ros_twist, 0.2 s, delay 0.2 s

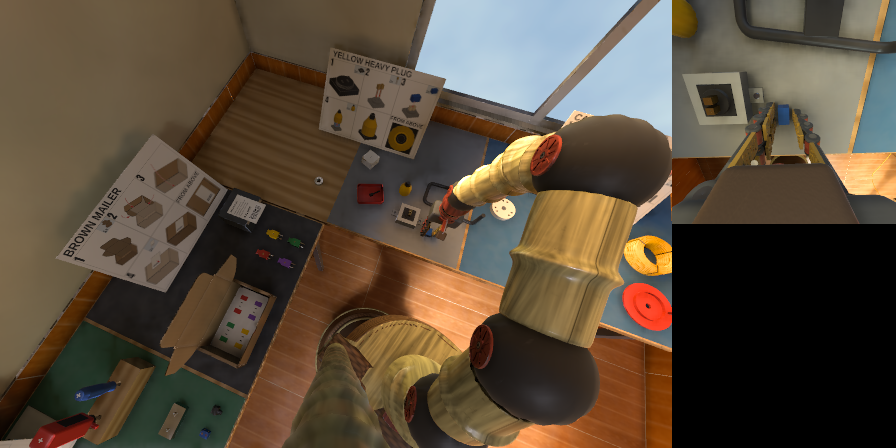R 484 192 808, 0 0 -100, 35 -93 0, 28. Base. Camera 20 232 1721, 27 24 -93, 66 -75 0

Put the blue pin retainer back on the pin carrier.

twist: {linear: {x: 0.001, y: 0.001, z: -0.004}, angular: {x: 0.00, y: 0.00, z: 0.00}}
gripper: {position: 0.000}
cmd_vel: {linear: {x: 0.000, y: 0.000}, angular: {z: 0.00}}
